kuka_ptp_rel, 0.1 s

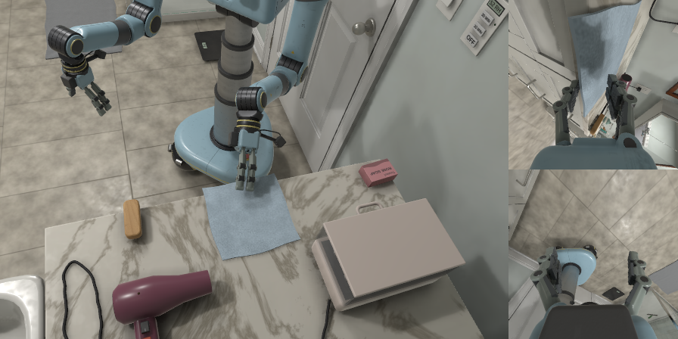R joints 29 0 88 0 -114 0, 515 -241 790, 0 0 -100, 0 -100 0, 104. L joints 8 2 110 -23 -62 -52, 574 332 866, 78 36 -51, 37 39 84, 47. Torso joints 411. Camera 1044 517 1694, -53 -18 -83, -47 88 11

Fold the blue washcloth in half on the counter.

R: PTP_REL {A1 0.03, A2 -0.01, A3 -0.06, A4 -0.01, A5 0.02, A6 0.00}
L: PTP_REL {A1 0.23, A2 -0.16, A3 0.45, A4 0.03, A5 -0.61, A6 -0.37}
L: GRIP(37.8)
